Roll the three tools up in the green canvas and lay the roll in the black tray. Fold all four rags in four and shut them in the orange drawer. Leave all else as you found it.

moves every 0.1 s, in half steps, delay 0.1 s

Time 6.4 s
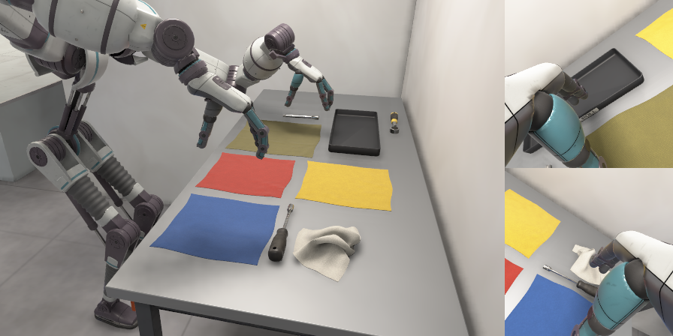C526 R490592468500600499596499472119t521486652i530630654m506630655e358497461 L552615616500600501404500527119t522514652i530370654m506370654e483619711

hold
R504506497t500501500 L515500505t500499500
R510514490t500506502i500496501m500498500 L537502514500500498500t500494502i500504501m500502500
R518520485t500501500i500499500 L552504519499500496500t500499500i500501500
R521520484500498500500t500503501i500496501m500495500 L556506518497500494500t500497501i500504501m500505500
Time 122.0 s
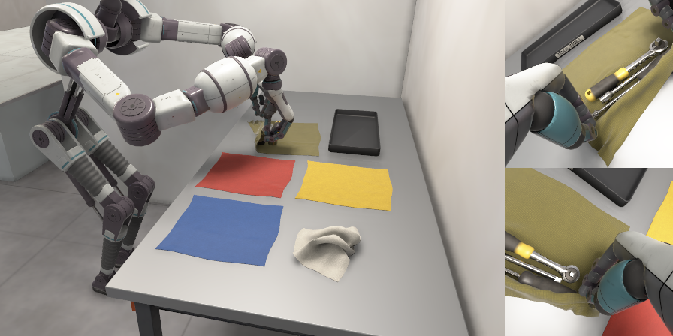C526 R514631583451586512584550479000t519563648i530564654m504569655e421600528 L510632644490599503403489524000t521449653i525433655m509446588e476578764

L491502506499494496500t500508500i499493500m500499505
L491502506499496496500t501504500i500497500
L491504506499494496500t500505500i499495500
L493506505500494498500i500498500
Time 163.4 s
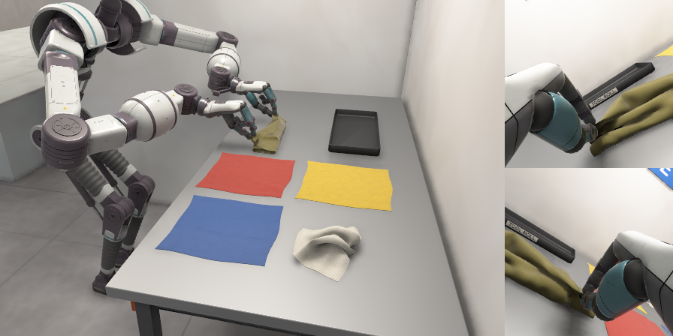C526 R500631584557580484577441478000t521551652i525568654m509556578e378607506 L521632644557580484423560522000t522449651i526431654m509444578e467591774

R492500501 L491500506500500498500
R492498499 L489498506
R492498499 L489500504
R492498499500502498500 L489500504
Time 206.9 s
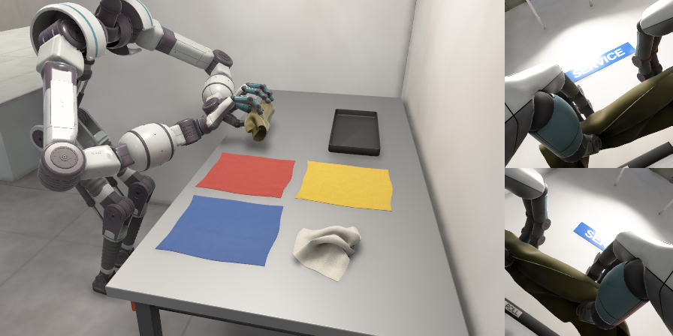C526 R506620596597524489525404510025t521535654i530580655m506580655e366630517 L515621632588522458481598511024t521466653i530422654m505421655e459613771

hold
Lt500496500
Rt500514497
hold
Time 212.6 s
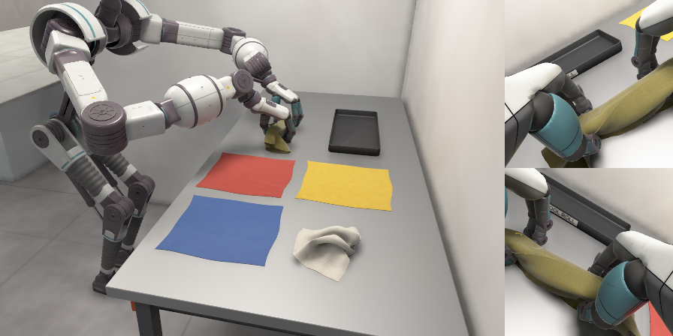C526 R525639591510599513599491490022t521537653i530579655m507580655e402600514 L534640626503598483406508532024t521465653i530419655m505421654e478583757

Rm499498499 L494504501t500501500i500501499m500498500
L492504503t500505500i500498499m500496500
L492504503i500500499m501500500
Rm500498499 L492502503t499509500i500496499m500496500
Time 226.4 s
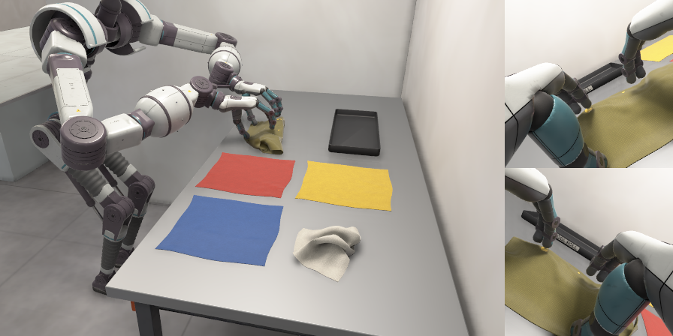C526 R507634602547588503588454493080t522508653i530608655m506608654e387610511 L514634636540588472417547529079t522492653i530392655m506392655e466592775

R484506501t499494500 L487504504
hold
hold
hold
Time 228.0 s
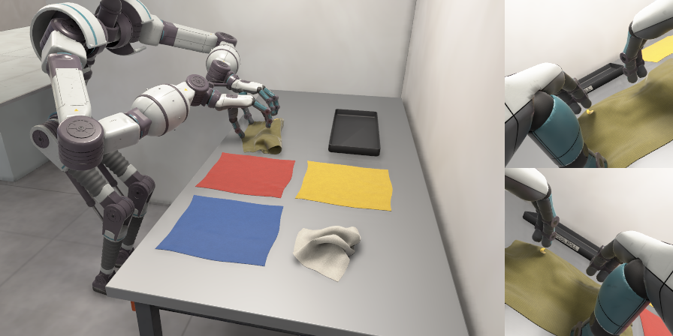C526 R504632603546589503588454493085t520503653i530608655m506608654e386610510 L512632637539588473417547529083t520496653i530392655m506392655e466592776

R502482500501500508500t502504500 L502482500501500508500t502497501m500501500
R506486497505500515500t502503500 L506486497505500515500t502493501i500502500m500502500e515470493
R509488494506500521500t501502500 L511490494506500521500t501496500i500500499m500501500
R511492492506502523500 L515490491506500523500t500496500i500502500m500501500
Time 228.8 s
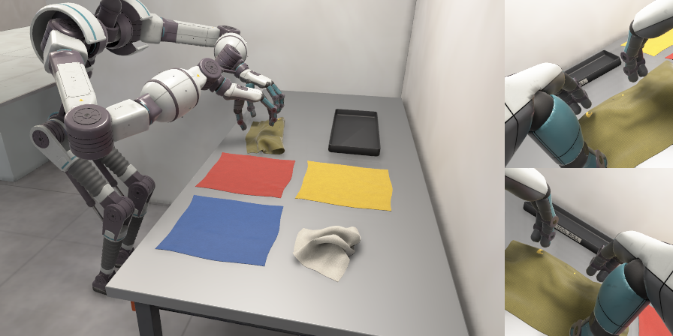C526 R507627600525596509596475490082t521507653i530609655m506609654e393601510 L515628635518596479408524532078t521491653i530393655m506393654e471582771

R521494480506502521500 L523494482506500521500t500499500i500501500
R523496480506502521500 L525496481506500521500
R524496477506500521500 L527494481506500521500t500498500i500501500m500501500e521476462
R524496477506500521500 L527498481506500521500t500499500i501500500m500500501e520478464
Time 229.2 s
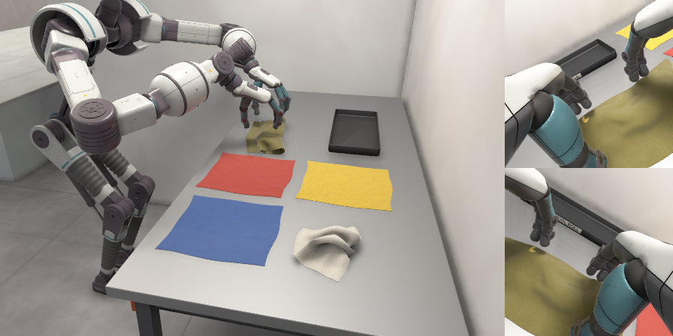C526 R511626596510599513599491488082t521507653i530609655m506609654e398598511 L519627631503598483406508532076t521491653i530394655m506394654e475579765

R518498485504500513500 L520498486504500513500i501500500m500500501
L507500495i500499500m500499500
R500500500 Li499500500
hold
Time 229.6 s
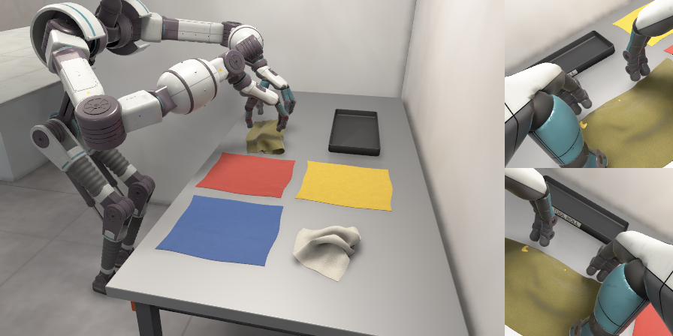C526 R513626594502599516599500488082t521507653i530609655m506609654e401595512 L522627629494599486405499533076t521490653i530394655m506393655e478576760

hold
Lm500501500
L502502500
R500502500 L502502500
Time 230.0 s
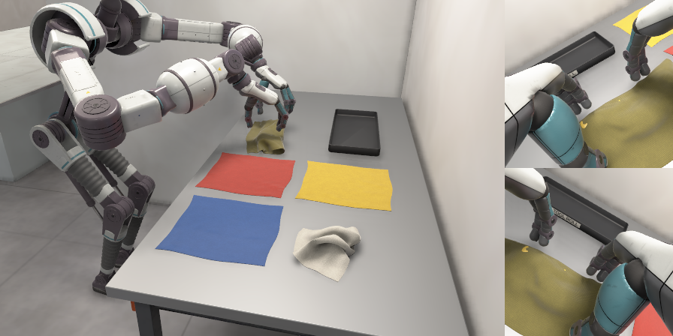C526 R513626594502599515599500488082t521507653i530609655m506609654e401595512 L522626629495599485405500533076t521490653i529394655m506393655e478576760

hold
hold
hold
R506502497t500498500i500502500m500502500 L502502498t500502500i500499500m500498500
R509504496t500499500i500501500m500501500 L505504493i500498500
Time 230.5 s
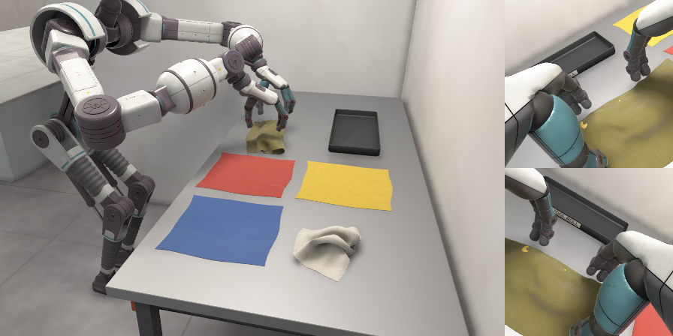C526 R513626594502599515599500488082t521507653i530609655m506609654e401595512 L522627629495599485405500533076t521490653i529394655m506394655e478576760

R512506498t500496500i500504500m500504500 L506506491500498500500t500503500i500497500m500497500
R512506498t500499500i500501500m500501500 L507506493
R511506496500498498500t500496500i500504500m500504500 L505506495t500503500i500498500m500498500
R509506496t500499500i500501500m500501500 L503508495500500498500m500498500
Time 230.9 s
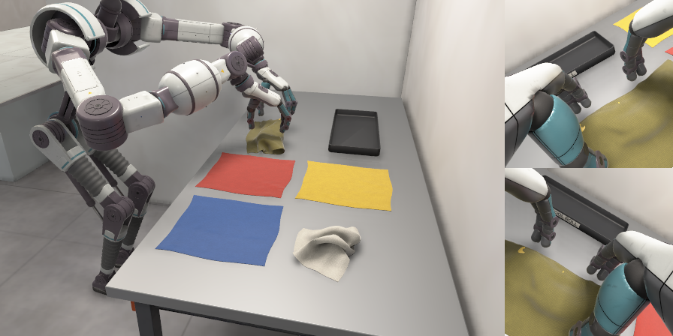C526 R516627593502599515599500489087t521504653i530612655m506612654e402596512 L523628628495599485405500532081t521493653i529391655m506391655e479576758

R508508497t500496500i500504500m500504500 L503508493t500503500i500497500m500497500
R506510499t500499500i500501500m500501500 L503510493498498498500
R504510499t500496500i500504500m500504500 L503510495t500503500i500497500m500497500
R502510500500498498500t500496500i500504500m500504500 L500510498
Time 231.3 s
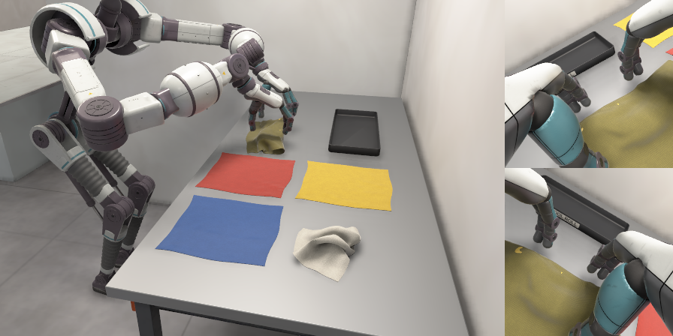C526 R517629593503599515599499489093t521501653i530615655m506615654e402597513 L524630626496599485405501531087t521496653i530388655m506388655e479578757

R502510500m500504500 L500508500m500499500
R500512500 L500512500
R500514500 L500514500
R500514500 L500516500
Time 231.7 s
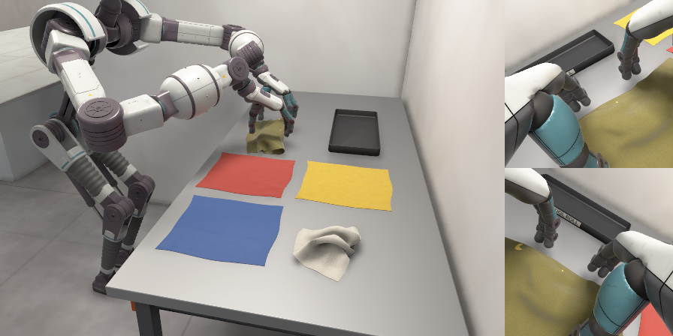C526 R517631593503599515599498490101t521497653i530619655m506619654e402598513 L524632626496599484405501531090t521497654i530387655m506387655e479579757

R500516500 L500516500
R500516500e498500498 L500518500
R500520500 L500518500
R500518498 L500520500e500502500
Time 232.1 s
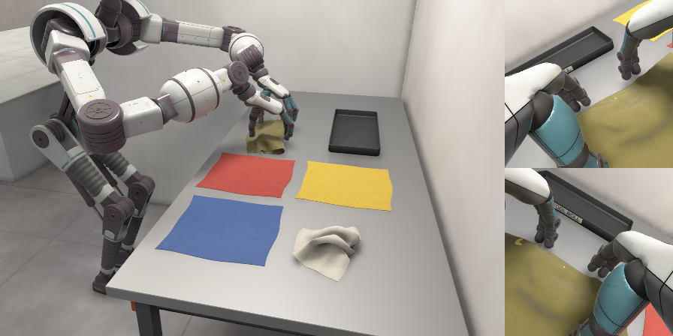C526 R517635593503599515599498490101t521497653i530619655m506619654e401599513 L524635626496599484405501531090t521497653i530387655m506387655e479581757

R500520500 L500520500
R500520500 L500520500
hold
R500504500 L500504500
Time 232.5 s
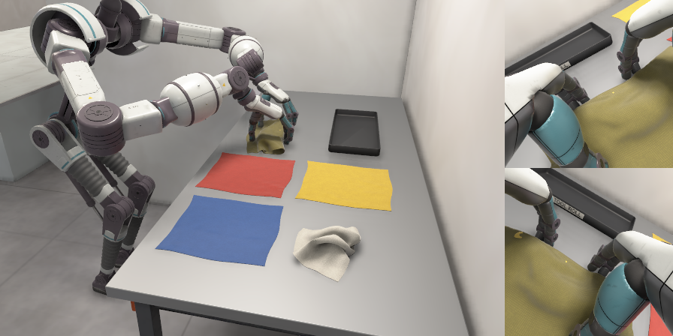C526 R517639593503599515600498490101t521497653i530619655m506619654e401600513 L524639626496599484405501531090t521497653i530387655m506387655e478582757

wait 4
Rt500502500 Lt500498500i500502500m500502500
Rt500506501i499498500m500498500 Lm500501500
Rt500502500i500499500 Lt501500500i500501500m500501500
Ri500498500m500498500
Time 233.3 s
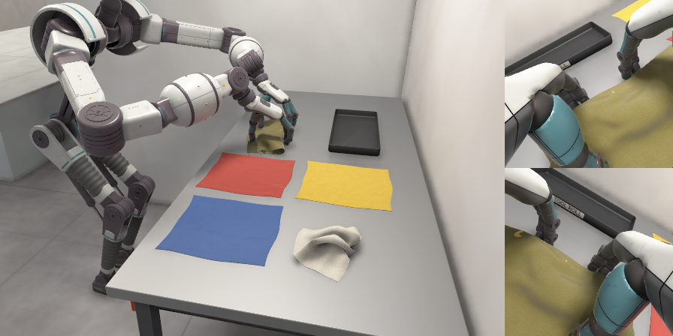C526 R517639593504599515599498490099t521499653i530618655m506619654e400600513 L524639626496599484405501531088t521496653i530388655m506388655e478582757

Rt500501500i500498500m500497500 Lt500496500i500502500m500502500
Rt500503500i500499500m500499500 Lt499500500i500501500m500501500
Rt500507501i500497500m500498500 Lt500497500i500503500m500503500
Rt500511501i500495501m500497500 Lt500498500m500502500
Ri500495500 Lt500500499i500501500m500501500
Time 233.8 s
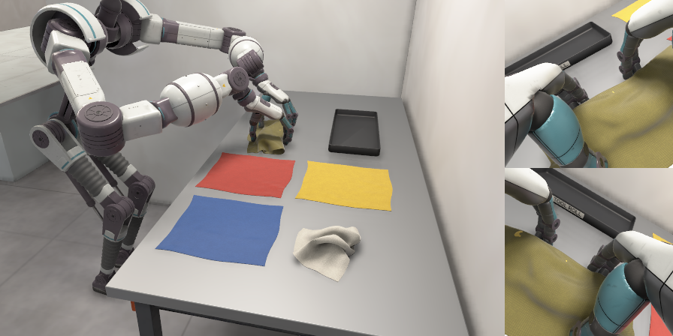C526 R517639593504599515599498490090t521505654i530615655m506615654e400600513 L524639626496599484405501531084t521494654i529391655m506390655e478582757

Rt500504500 Lt500501500
Rt500504500i500496500m500497500 Lt500497500i500503500m500502500
Rm500496500 Lt500492501i500506500m500504500
Rt500501500i500499500 Lt500490500i500507500
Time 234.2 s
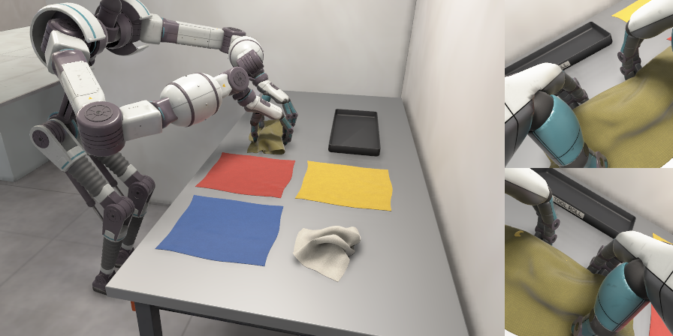C526 R517639593504599515599498490078t521512654i530609655m506612654e400600513 L524639626496599484405501531080t521493653i529393655m506391655e478582757

Lt500491500i500506500m500504500
Lt500493500i500506500m500505500
Rt500497499 Lt500495500i500505500m500505500
Ri500498500m500497500 Lt500495499i500505499m500505499
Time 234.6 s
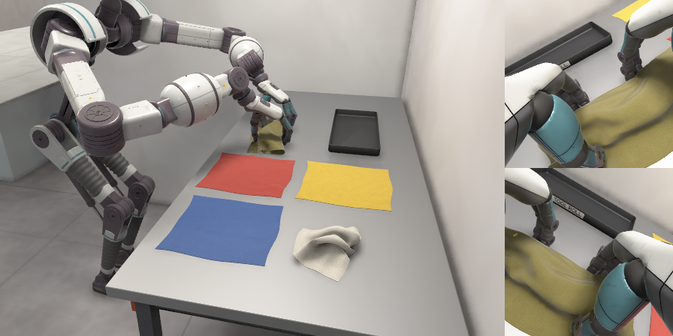C526 R517639593504599515599498490077t521512654i530609655m506610654e400600513 L524639626496599484405501531063t522482654i529400655m506397655e478582757

Rt500500499i500499500m500499500 Lt500497499m500505499
Rt500505500i500497500m500497500 Li500503500m500504500
Rt501509500i500495500m500496500 Lm500503500
Rt501509500i500494500 Lt500501500
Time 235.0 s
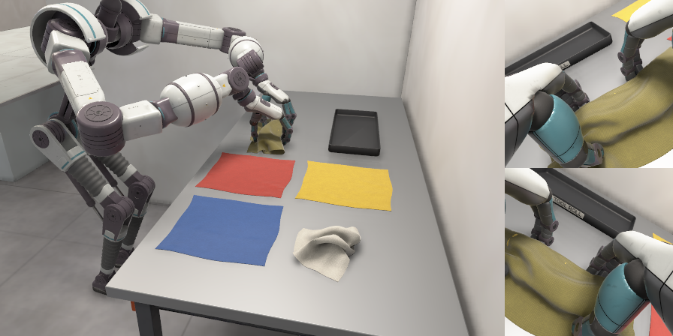C526 R517639593504599515599498490074t521513653i530607655m506608654e400600513 L524639626496599484405501531055t522479653i529404654m506403654e478582757

Rt500508500i500494500m500495500 Lt500503500i500499500m500499500
Rt500504500m500495500 Lt500504500i500496500m500497500
Lt500504500m500496500
Rt500501500m500496500
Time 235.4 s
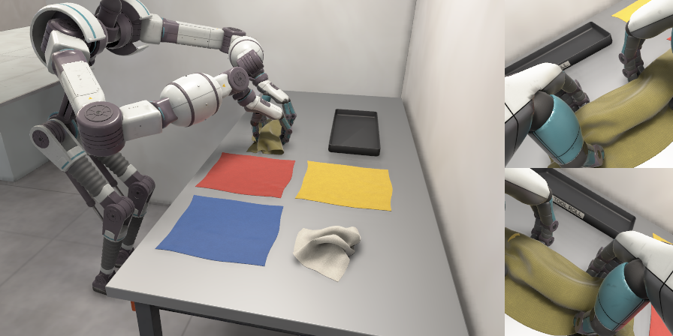C526 R517639593504599515599498490062t522520653i530600655m506604655e400600513 L524639626496599484405501531059t522482653i529402654m506402654e478582757

Rt500501500
Rt499500500 Lt500498500i500501500
Rt500498500i500501500m500498500 Lt500494500i500503500m500501500
Rt500496500i500502500m500499500 Lt500491500i500505500m500503500
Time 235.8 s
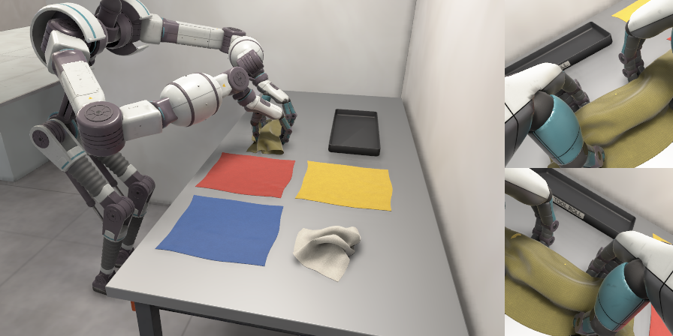C526 R517639593504599515600498490062t522519653i530600655m506603655e400600513 L524639626496599484405501531061t522482653i529401654m506400654e478582757

Rt500495500 Lt500491500i500506500
Lm500503500
Lt500497500m500503500
Rt500501500 Lt500499500
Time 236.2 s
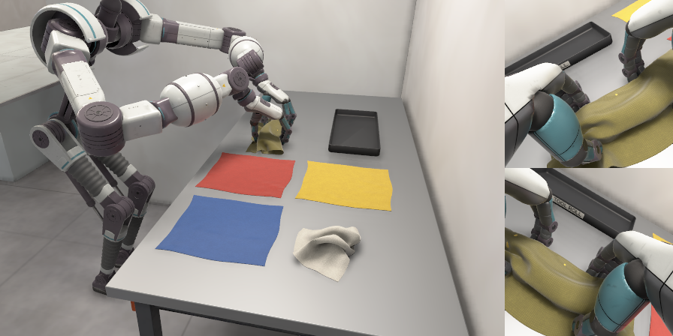C526 R517639593504599515599498490068t521514653i530602655m506603655e400600513 L524639626496599484405501531048t522473653i529407655m506403654e478582757

Rt500505500i500497500m500498500 Lt500503500i500499500
Rt500509499i500495499m500497499 Lt500506500i500498500
Rt500510499i500494499m500496499
Rt500508499i500495499m500495499
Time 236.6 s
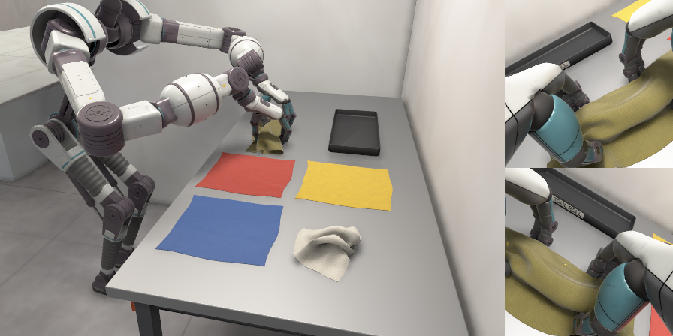C526 R517639593504599515599498490061t522519653i530598654m506602655e400600513 L524639626496599484405501531051t522477653i529406655m506405654e478582757

Rt500505500i500498500m500495500
Rt500507499i500497500m500494499 Lt500499500m500499500
Rt500508499i500496500 Lt500495500i500503500m500501500
Rt500507499i500497500 Lt500492500i500505500m500502500
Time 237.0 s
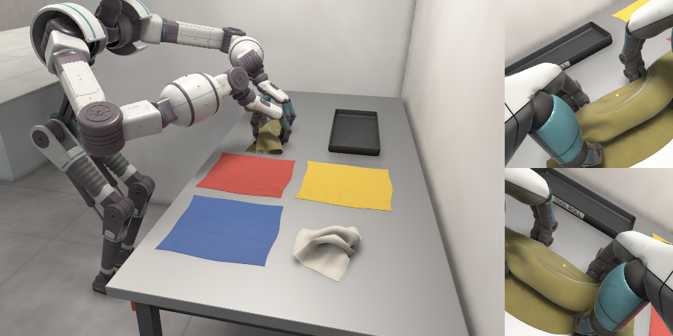C526 R517639593504599515599498490058t522520653i530596654m506601654e400600513 L524639626496599484405501531053t522478653i529405655m506405654e478582757

Rt500506500i500498500m500495500 Lt500491499i500506499m500503500
Rt500508500i500497500m500494500 Lt500492499i500506499m500504500
Lt500494499i500505499m500504500
Rt500509499i500496500m500493499 Lt500496500
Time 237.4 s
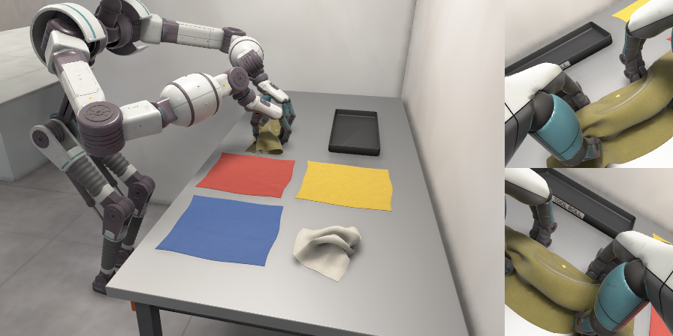C526 R517639593504599515600498490057t522520653i530594654m506601655e400600513 L524639626496599484405501531037t522468652i529412654m506409654e478582757

Rt500510499 Lt500496500i500504500m500503500
L500500500i500504500m500503500
Rm500493499 Lt500497500i500505500m500503500
Lt500496499i500505499m500503499
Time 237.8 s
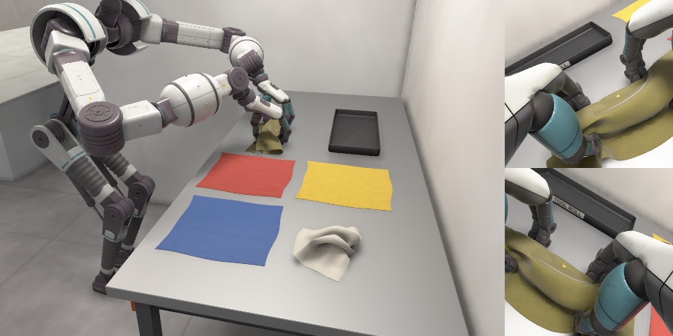C526 R517639593504599515600498490056t522520653i530594655m506600655e400600513 L524639626496599484405501531030t522464652i529414654m506412654e478582757

Li500505499m500503499
Lt500496499i500505499m500503500
hold
Rt501511499i500496500
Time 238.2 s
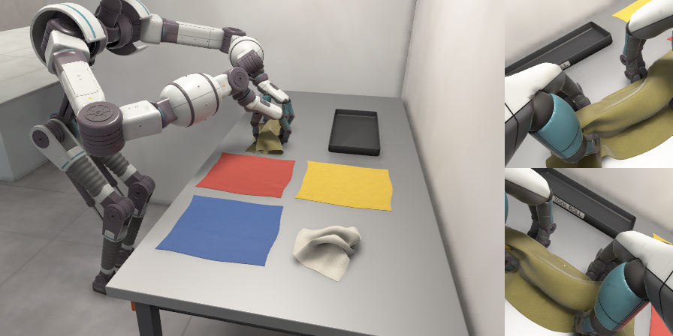C526 R517639593504599515600498490055t521520653i530593655m506600655e400600513 L524639626496599484405501531026t522462652i529416654m506416654e478582757

Rm500493499 Lt500497500i500505500
Ri500496499 Lt500496500m500501500
Li500505499
Lt500495499i500506499m500503500
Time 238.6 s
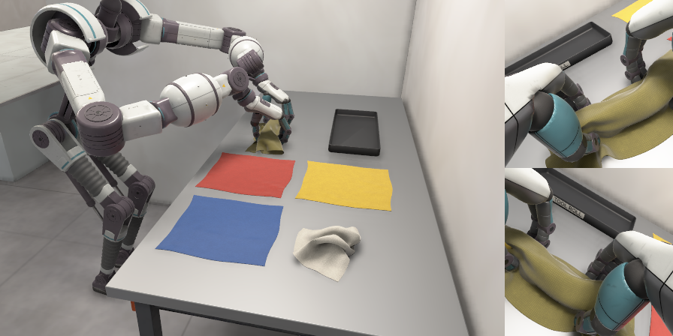C526 R517639593504599515600498491055t521521653i530593655m506599655e400600513 L524639626496599484405501531025t522462652i529417655m506416654e478582757

R500498500 Lt500494499
Li500506499
Lm500502500
Li500506499
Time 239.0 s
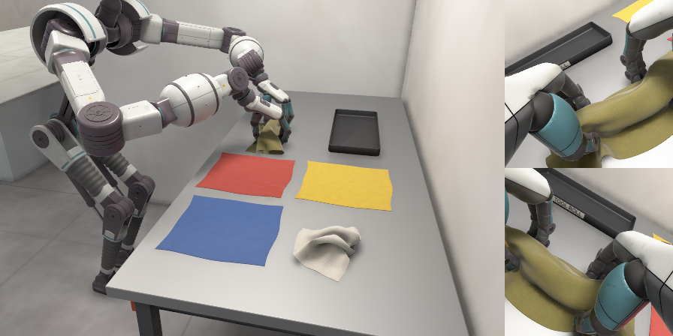C526 R517639593504599515600498491055t521521653i530593654m506599655e400600513 L524639626496599484405501531023t522461652i529418655m506418654e478582757

Lm500503499
Lt500496499
Lt500497499i500505499m500502499
Lt500498500i500504499
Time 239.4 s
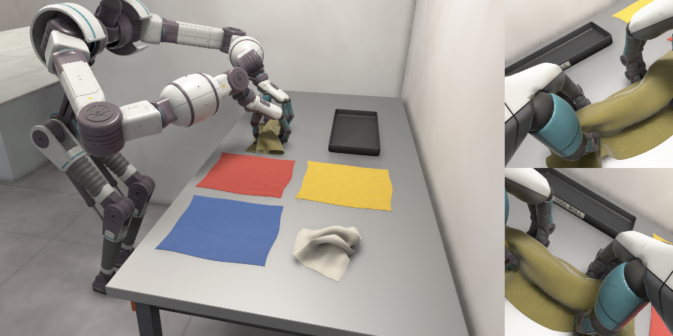C526 R517639593504599515600498491055t521521654i530593654m506599655e400600513 L524639626496599484405501531023t522462653i530419655m506418654e478582757

Li500503499m500501500
hold
Lt500498499
Lt499499500i500503500
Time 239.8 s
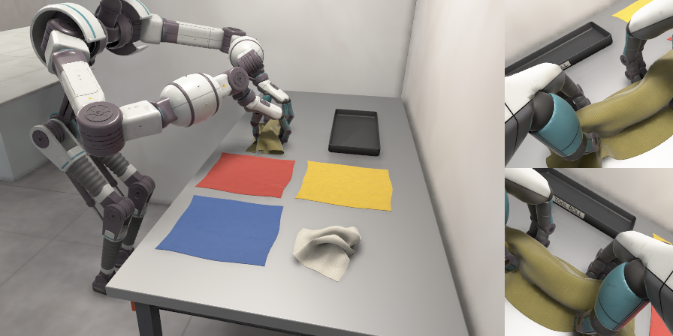C526 R517639593504599515600498491055t521521654i530593654m506599655e400600513 L524639626496599484405501531024t522462653i530418654m506418654e478582757

hold
Lt500496499i500505499
Lt500491498i500507498m500503499
Li500508498
